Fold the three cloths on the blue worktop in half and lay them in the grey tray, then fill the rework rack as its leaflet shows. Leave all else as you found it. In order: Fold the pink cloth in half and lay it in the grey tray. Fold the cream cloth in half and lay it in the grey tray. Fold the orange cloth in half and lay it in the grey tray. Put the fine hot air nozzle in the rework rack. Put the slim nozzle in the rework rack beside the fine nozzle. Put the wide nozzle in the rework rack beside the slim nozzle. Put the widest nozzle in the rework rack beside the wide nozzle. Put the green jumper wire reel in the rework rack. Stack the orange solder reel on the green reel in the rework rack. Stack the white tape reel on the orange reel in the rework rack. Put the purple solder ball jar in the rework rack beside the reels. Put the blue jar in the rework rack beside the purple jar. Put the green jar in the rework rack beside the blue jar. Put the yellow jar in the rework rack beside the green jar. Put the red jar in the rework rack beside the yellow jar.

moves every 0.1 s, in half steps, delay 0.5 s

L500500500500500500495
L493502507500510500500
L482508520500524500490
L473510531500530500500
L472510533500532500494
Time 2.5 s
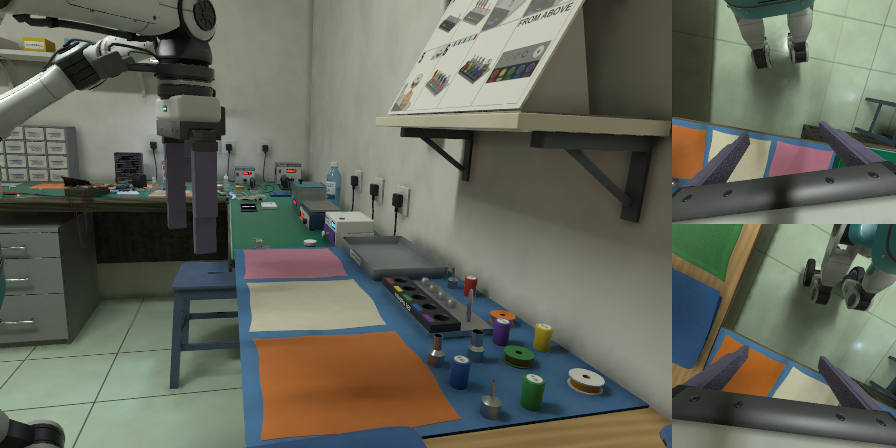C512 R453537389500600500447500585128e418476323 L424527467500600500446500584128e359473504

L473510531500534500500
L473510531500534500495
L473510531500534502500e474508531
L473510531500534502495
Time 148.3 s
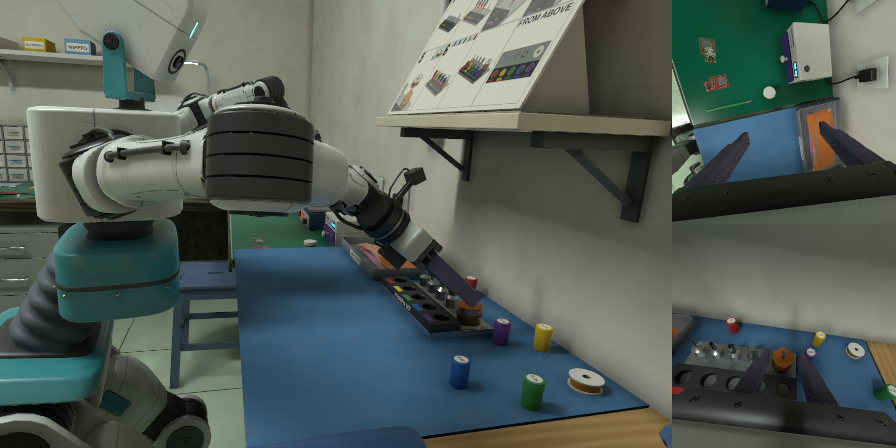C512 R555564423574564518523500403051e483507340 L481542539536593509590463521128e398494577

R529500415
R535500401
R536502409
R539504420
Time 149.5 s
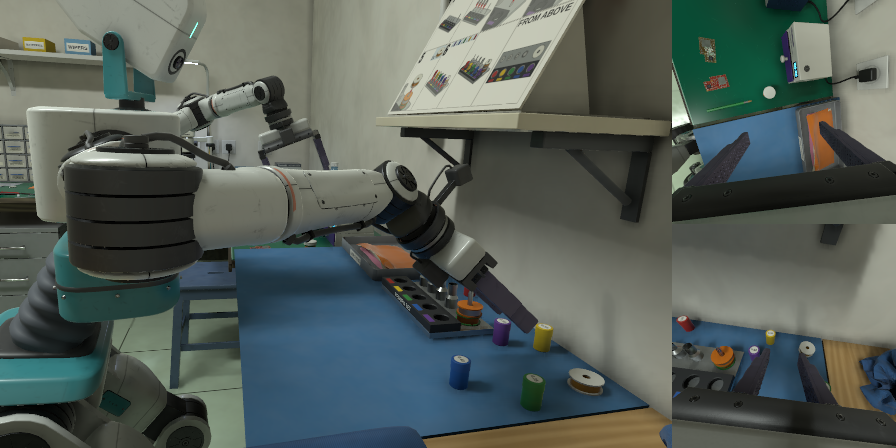C512 R568562391574565518523500403051e465516325 L481542539536593509590463521128e398494577

R545544495e534492524
R532540501e528496521
R520526504e520496516
R514518503
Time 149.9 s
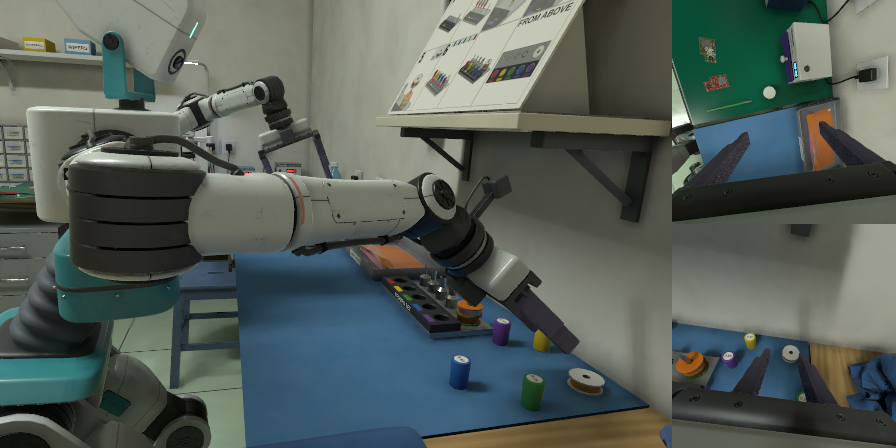C512 R577567383574565518523500403051e469515327 L481542539536593509590463521128e398494577

R512514501
R508512503
R504506500
hold
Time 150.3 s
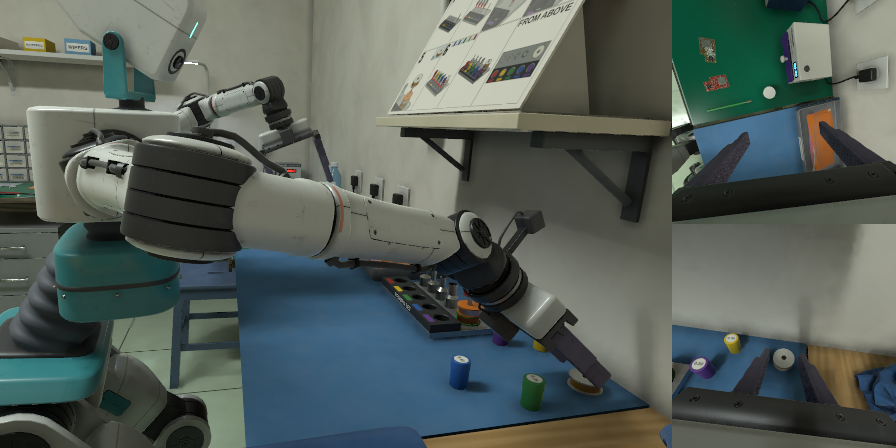C512 R586576383574565518523500403051e475513332 L481542539536593509590463521128e398494577

R500502500
hold
hold
R500500500500500500494
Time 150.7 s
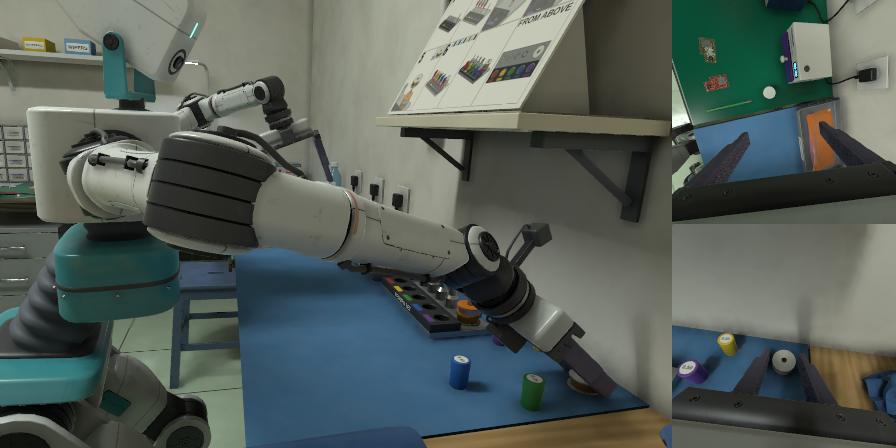C512 R588578383574564518523500403051e477513333 L481542539536593509590463521128e398494577

hold
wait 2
R500500500500500500494
hold
R500500500500500500494
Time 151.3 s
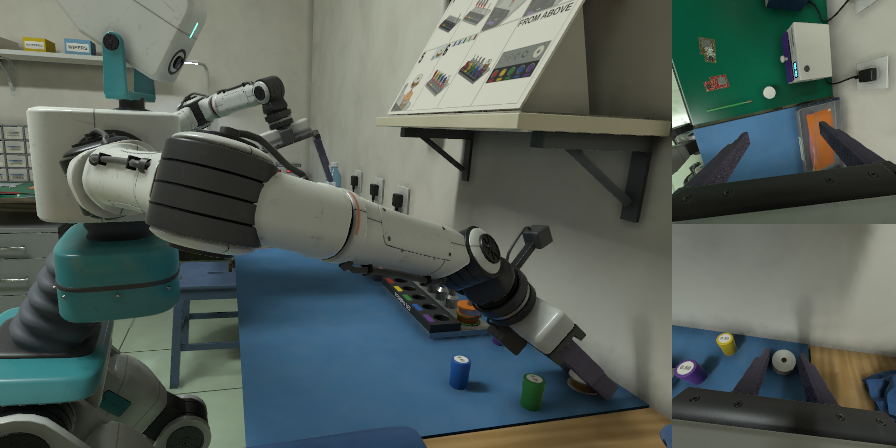C512 R588579383574564517523500403051e477514333 L481542539536593509590463521128e398494577

hold
R500500500500500500494
hold
hold
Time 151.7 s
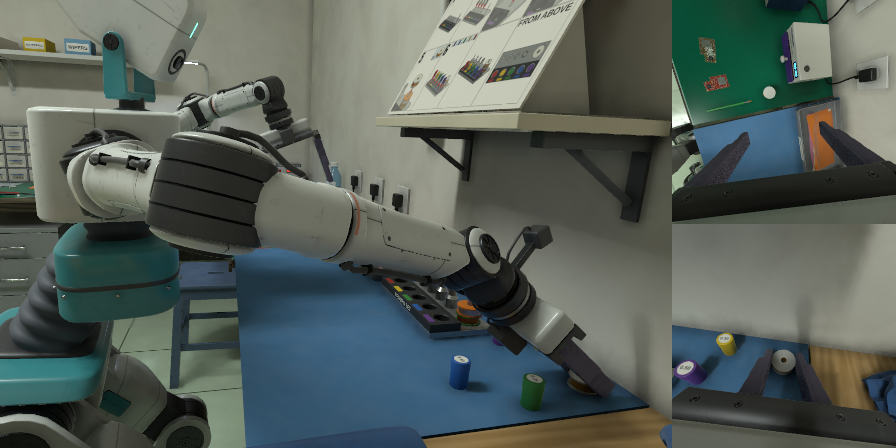C512 R588579383574564517523500403041e477514333 L481542539536593509590463521128e398494577

R496486502
R492472501
R488466503
R485466504
R479468512
R470468519
R459470530
R454470539
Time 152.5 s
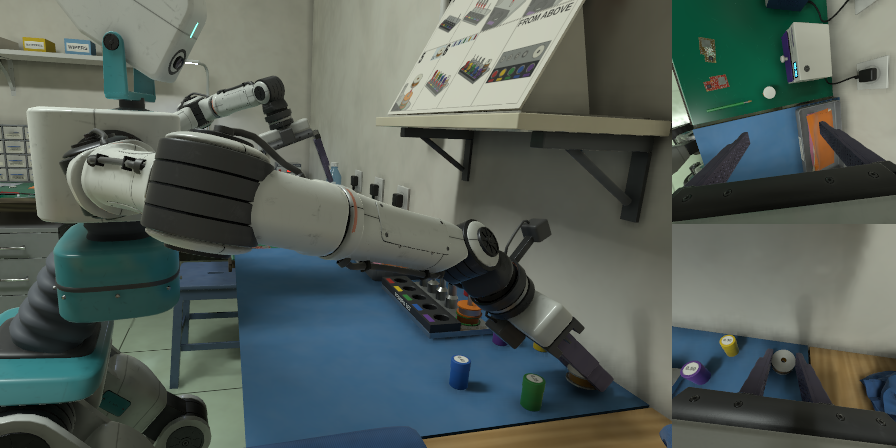C512 R587575383574564517523499403041e475513332 L481542539536593509590463521128e398494577

R455474543
R459478546
R465482548
R470484551
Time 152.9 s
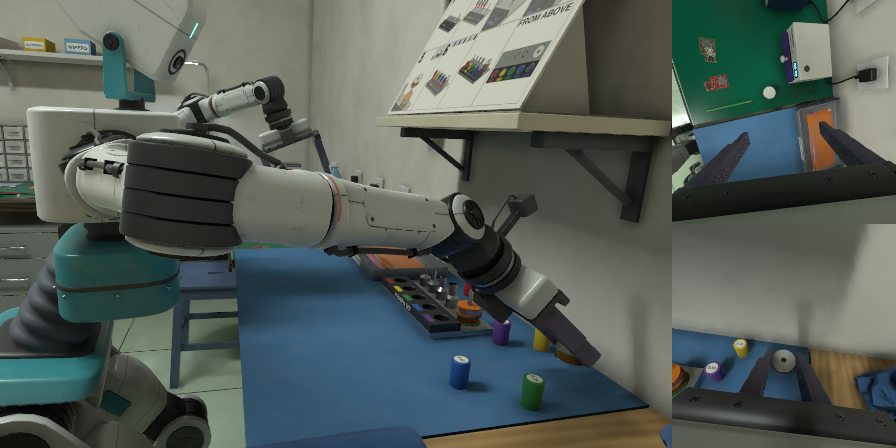C512 R581568386575564517523500403041e471513329 L481542539536593509590463521128e398494577

R472488555
R474488556
R476492554
R481496550e525480525
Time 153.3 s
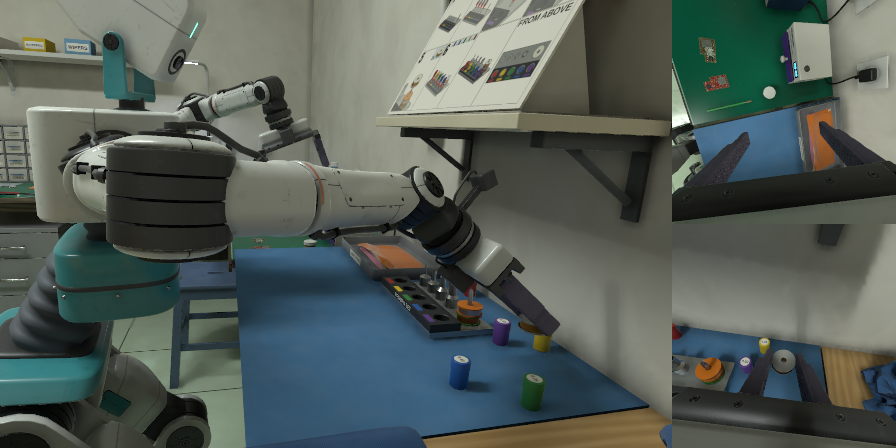C512 R572562396575564517523499403041e471513329 L481542539536593509590463521128e398494577

R487498547
R489500543
R490500539
R490500537
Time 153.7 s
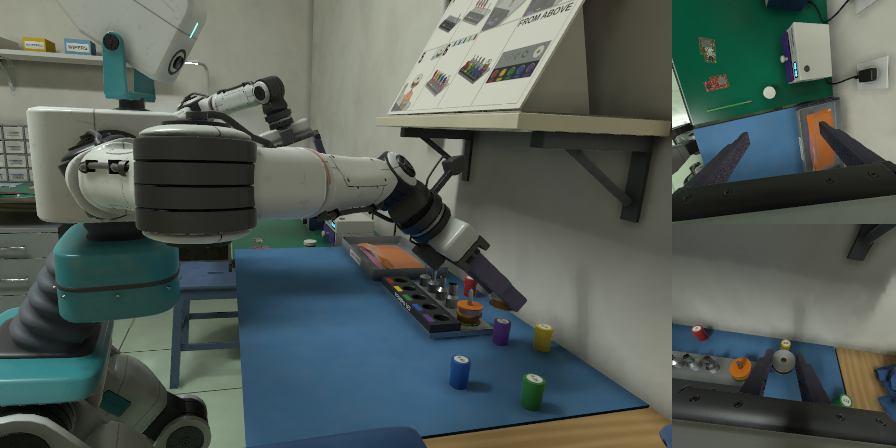C512 R566559408575564517523500403041e476510333 L481542539536593509590463521128e398494577

R492500535
R493500529
R496500518
hold
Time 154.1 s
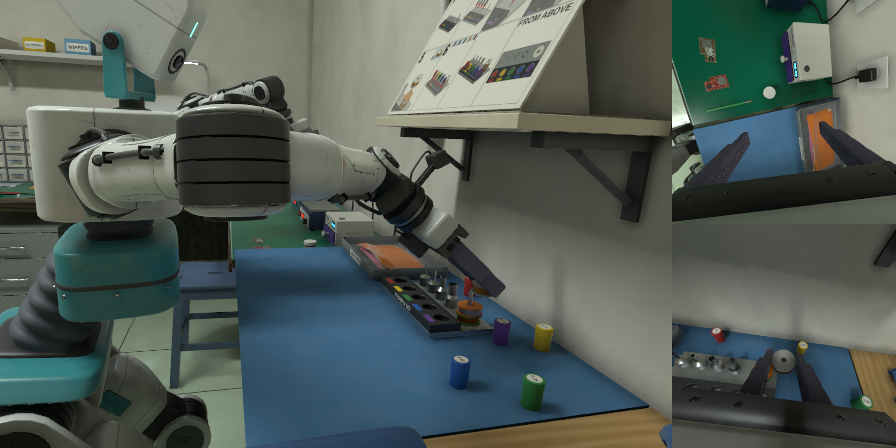C512 R563559418575564517523499403041e482507339 L481542539536593509590463521128e398494577

hold
hold
hold
R500504500
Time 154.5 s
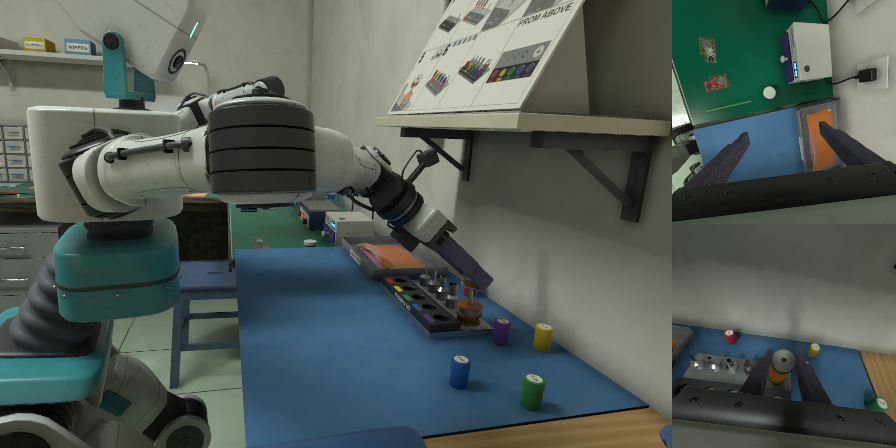C512 R561559425574564517523500403041e486506343 L481542539536593509590463521128e398494577

R500510500
R500512500
R500512500
R500512500
R500512500
